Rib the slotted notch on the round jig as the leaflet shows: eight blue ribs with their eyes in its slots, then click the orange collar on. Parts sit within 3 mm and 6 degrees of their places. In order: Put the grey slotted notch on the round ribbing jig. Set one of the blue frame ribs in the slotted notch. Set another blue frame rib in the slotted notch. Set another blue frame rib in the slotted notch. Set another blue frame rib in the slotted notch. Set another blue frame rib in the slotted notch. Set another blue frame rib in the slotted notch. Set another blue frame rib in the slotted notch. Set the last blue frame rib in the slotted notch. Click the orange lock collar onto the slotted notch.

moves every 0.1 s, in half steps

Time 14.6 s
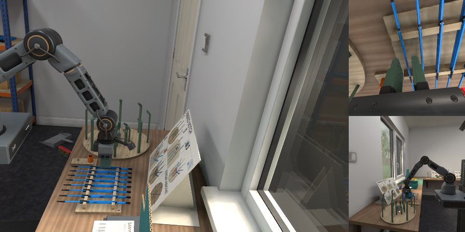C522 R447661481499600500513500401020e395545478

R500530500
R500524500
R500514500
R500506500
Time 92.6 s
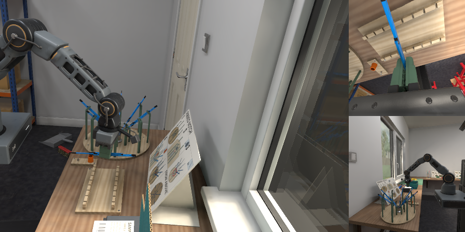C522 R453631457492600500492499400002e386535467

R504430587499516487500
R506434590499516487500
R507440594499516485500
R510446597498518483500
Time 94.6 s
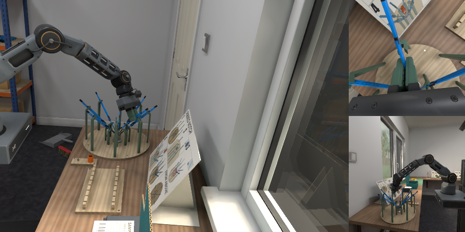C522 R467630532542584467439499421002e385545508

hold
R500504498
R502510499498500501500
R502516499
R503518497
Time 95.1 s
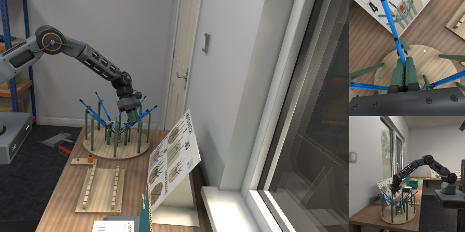C522 R468632531542584466439498421002e386546509

R503518497
R503518497
R502516500
R500512500
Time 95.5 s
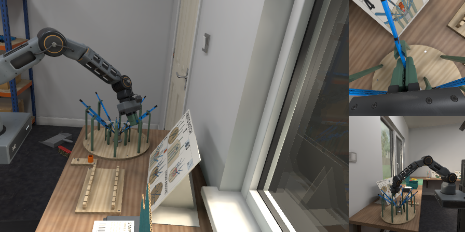C522 R468635531542584466439499421002e387548509

R495508503
R495508503
R495508503
R495506503
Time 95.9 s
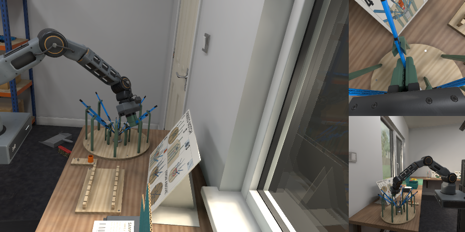C522 R468637531542584466439498421002e387548510

hold
hold
hold
R500500498500500500534
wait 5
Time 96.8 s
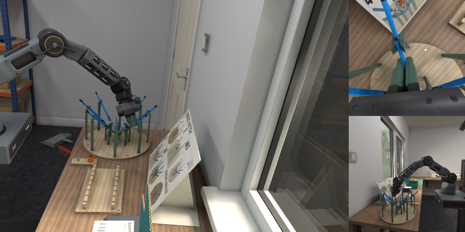C522 R467637532542584466439498421002e387548510

hold
hold
hold
hold
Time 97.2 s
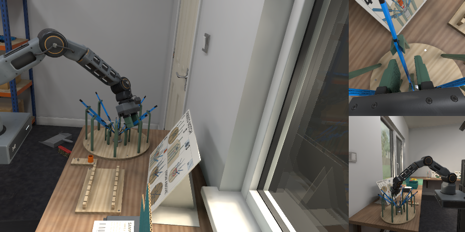C522 R467637532542584466439498421029e387548510

hold
hold
R500498502
R497496503
R493486504
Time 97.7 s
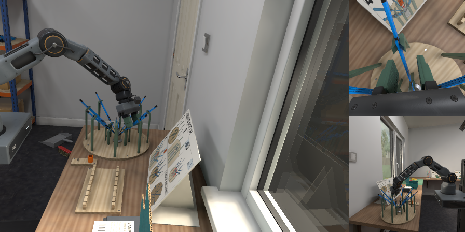C522 R467637532542584466439498421036e387548510

R486474507502498500500
R476458507503496503500
R464444504506494508500
R453440489509492512500
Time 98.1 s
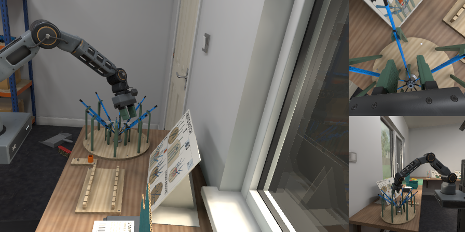C522 R460627533540587471442499418036e381541508

R446444467510490517500
R442454448512488519500
R440468433513486522500
R442486425513486524500
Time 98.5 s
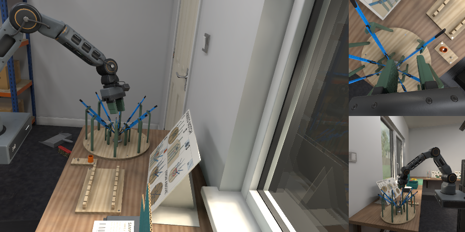C522 R449618523531593481449499414036e371527497

R442504421513486526500
R444522423511486525500
R447538428511484523500
R453556438509484523500
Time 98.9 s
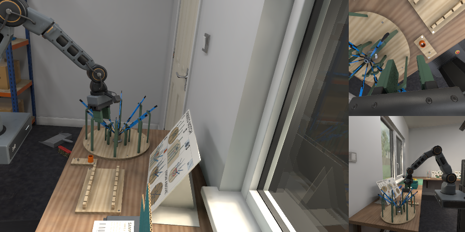C522 R436624505513599494461500408036e366522487

R459570447508486520500
R464584461506486518500
R473590475505488514500
R481588483502490509500
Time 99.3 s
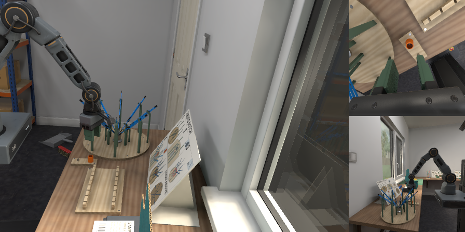C522 R428643498501600499471500404036e373526485

R490582491501492506500
R495560497
R497534497500498502500
R498514500500498500500
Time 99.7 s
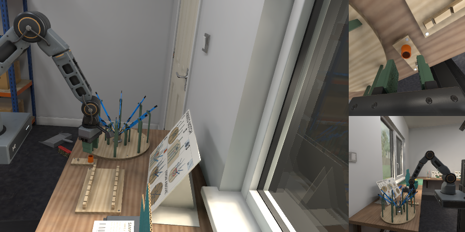C522 R427654497498600499474499403036e382533486

R500504500
hold
hold
R502506500
R502514500
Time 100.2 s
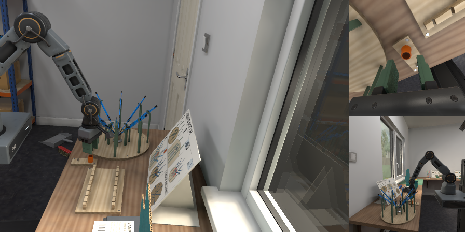C522 R427654497499600500474499403036e383533486

R500528500
R500536502
R500534502
R500528500
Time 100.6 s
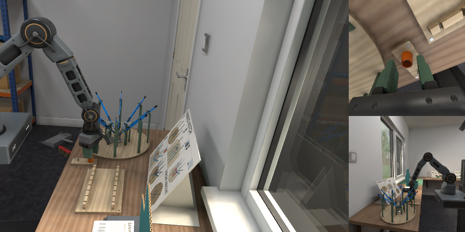C522 R427661497499600499474499403036e387537487

R500520498
R500510500
hold
R500500500
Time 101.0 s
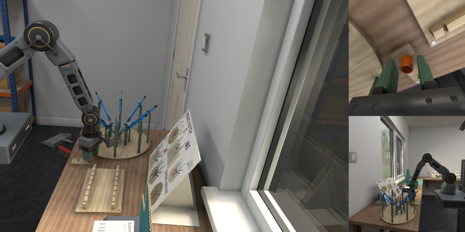C522 R427664497499600499474499403036e389539488

hold
hold
R500500500500500500464
hold
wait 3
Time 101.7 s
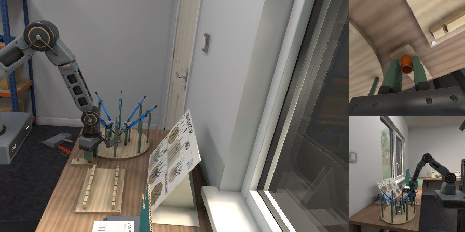C522 R427664497499600499474499403021e389539488

hold
hold
R500496500
R500488500
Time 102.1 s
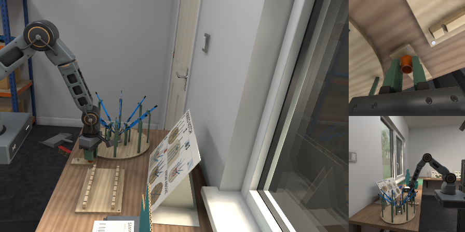C522 R427664497499600499474499403021e388539488

R500474500
R500458500
R502436499
R504418499
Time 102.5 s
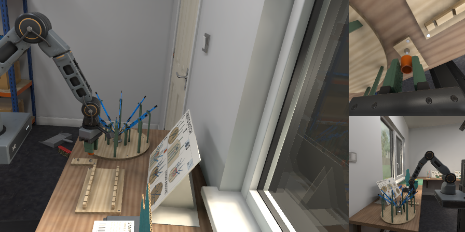C522 R428655497499600500474499403021e383533486

R508408508
R516408520
R525418541
R531436561
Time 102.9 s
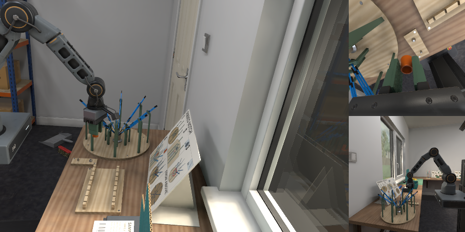C522 R432633503499600499474499403021e373526486

R533454580
R532472592
R533490598
R530504599
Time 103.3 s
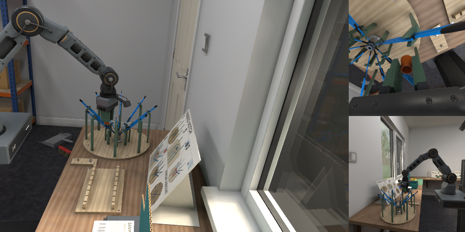C522 R439628523499600499474498403021e375529493

R528516599
R525528594
R523546586
R519558570
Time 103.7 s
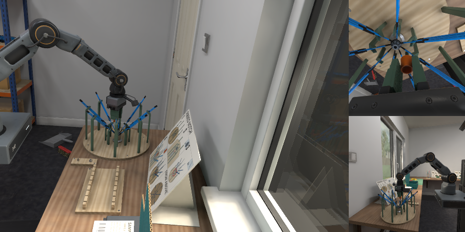C522 R444634541499600499474498403021e382540504

R511564548
R506560526
R504542511
R503522503
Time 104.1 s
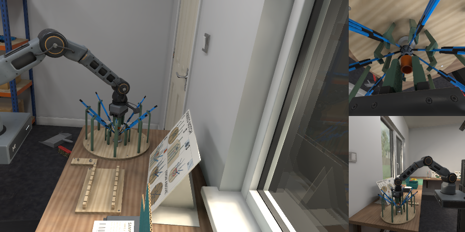C522 R446646548499600499474499403021e387549510

R500510500
hold
hold
R500504498
R500508500
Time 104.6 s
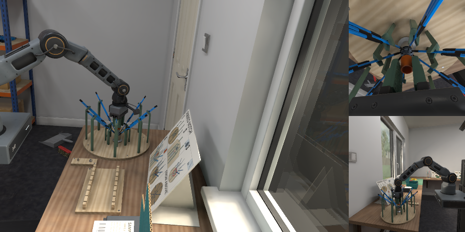C522 R446647548499600499474499403021e387549510

R500514500
R498518500
R498518500
R500516500
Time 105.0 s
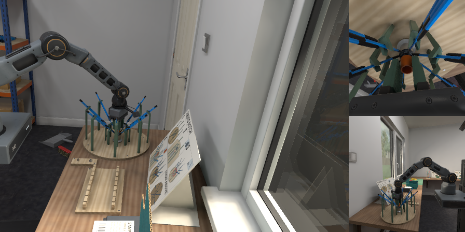C522 R445651548499600499474499403021e388551511

R500510500
R500506500
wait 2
R500506500
R500510500
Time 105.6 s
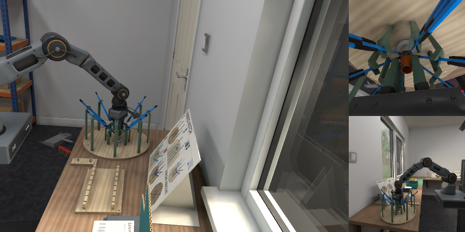C522 R445652548499600499474499403021e389552511

R500514500
R500520500
R500524500
R500528500
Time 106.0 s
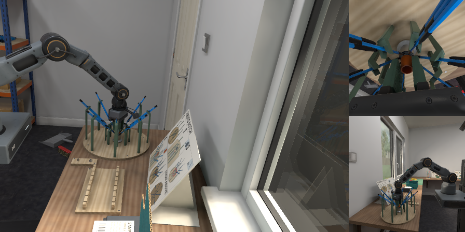C522 R445653548499600499474499403021e389552511

R500528500
R500526500
R498520500
R498512500
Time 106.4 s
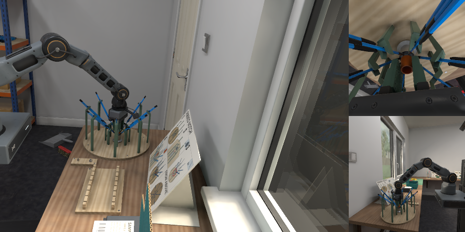C522 R445653548500600499474499403021e389552511

R498506500
R498500500
R498496500
hold
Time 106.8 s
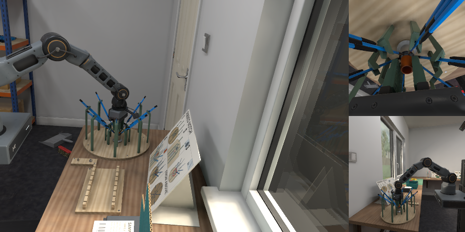C522 R445653548499600499474499403021e389552511

R500496498
hold
hold
hold
R500502500
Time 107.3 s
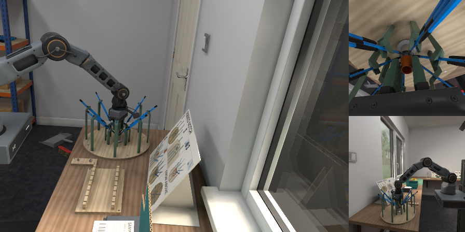C522 R445652548499600499474499403021e389552511

R500506500500500498500
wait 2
R500502500500500500510
R500502500500500500507
hold
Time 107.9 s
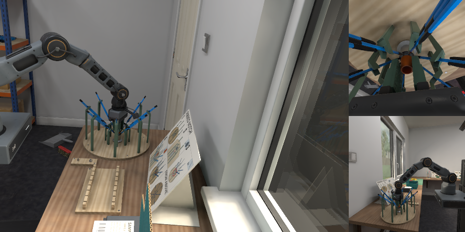C522 R445653548500600500474500403021e389552511

hold
hold
hold
R500498500
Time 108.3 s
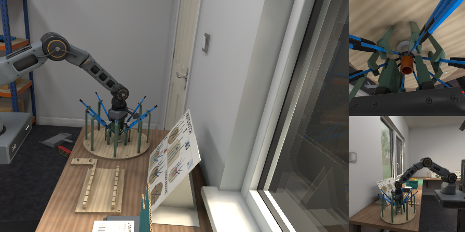C522 R445653548500600500474500403031e389552511

R500496500
R500490500
R500476500
R500460500499498498500
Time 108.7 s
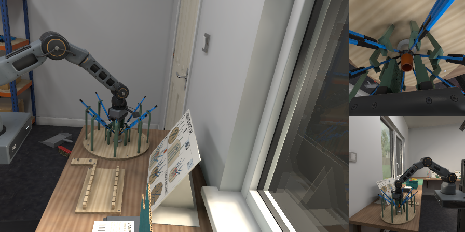C522 R445650548500600500474500403028e388550511

R502444500499494496500
R506432501497490493500
R511416505497482487500
R515404508496474481500
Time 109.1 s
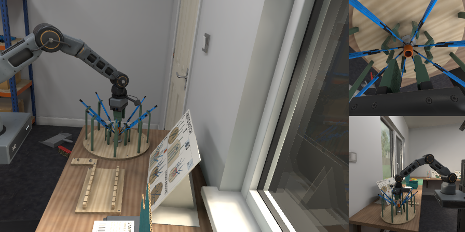C522 R446638549505600498480499402028e383543509

R517396508497470477500
R517392508500470475500
R513390507500470475500
R505388503500468473500
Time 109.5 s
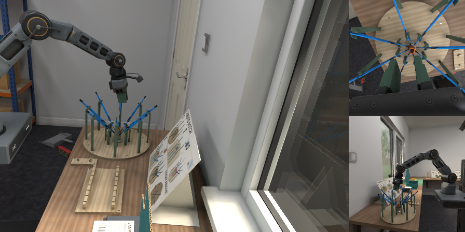C522 R450612551525597501505500400028e374532504

R495392497503464470500
R480398487507464469500
R462420477509462469500
R450442470512460468500
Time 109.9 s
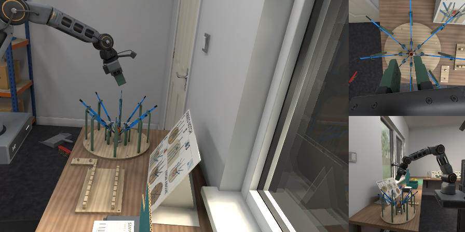C522 R448592549542590513529500404028e358520493

R446476467513464470500
R453504471512472476500
R469516483508482485500
R486514491504490493500
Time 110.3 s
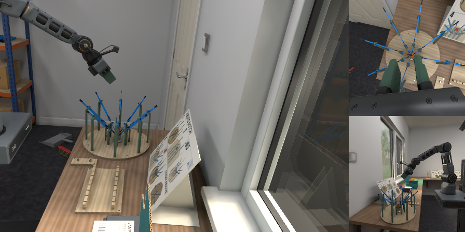C522 R436589542554577533553500415028e345515483

hold
hold
hold
hold
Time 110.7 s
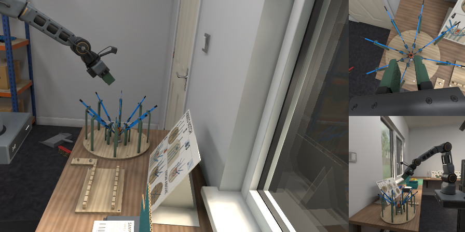C522 R436590542554576535554500416028e344515483

hold
hold
hold
hold
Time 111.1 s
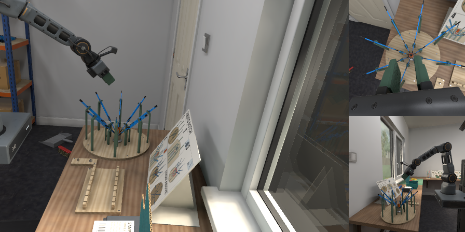C522 R436590542554576535554500416028e344515483

hold
hold
hold
hold
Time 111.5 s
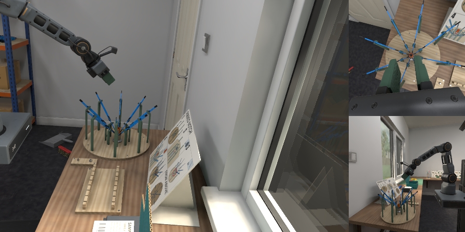C522 R436590542554576535554500416028e344515483

done
